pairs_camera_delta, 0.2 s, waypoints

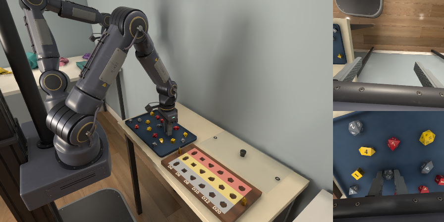R 7 96 961, 3 87 49, -45 -43 78, 22. L -306 -270 1146, 2 87 49, -53 -41 74, 110. Base. Camera 1363, -2 -87 -49

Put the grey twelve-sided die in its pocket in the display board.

R: position x=+0 y=-1 z=-1 rotation rx=+0.1 ry=+0.1 rz=+0.0 grip=-22 | L: position x=+0 y=+0 z=+0 | base forward=+0 left=+0 turn_left=+0.0
